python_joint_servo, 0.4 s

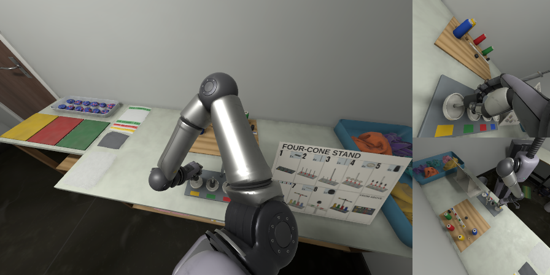R joints 125 30 32 132 90 89 -9, 328 -215 105, -11 -17 -98, 7 -98 16, 17, tips 13 24 105, 20 53 106, 5 54 105, -8 37 47. Torso joints 765. Base. Head -45 49. Camera 106 -57 655, 46 -47 -75, -71 -70 0
arm.servo_j([2.174, 0.516, 0.557, 2.311, 1.571, 1.557, -0.159])
arm.gripper.move(0.017)
arm.move_thumb(0.013, 0.024, 0.105)
arm.move_index(0.020, 0.053, 0.106)
arm.move_middle(0.005, 0.054, 0.105)
arm.move_ring(-0.008, 0.037, 0.047)
torso.move(0.765)
base.move(0.000, 0.000, 0.000)
head.move(-0.791, 0.849)

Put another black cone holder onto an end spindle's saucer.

arm.servo_j([2.037, 0.464, 0.523, 2.245, 1.491, 1.495, -0.090])
arm.gripper.move(0.002)
arm.move_thumb(0.014, 0.036, 0.102)
arm.move_index(0.019, 0.046, 0.104)
arm.move_middle(0.005, 0.050, 0.104)
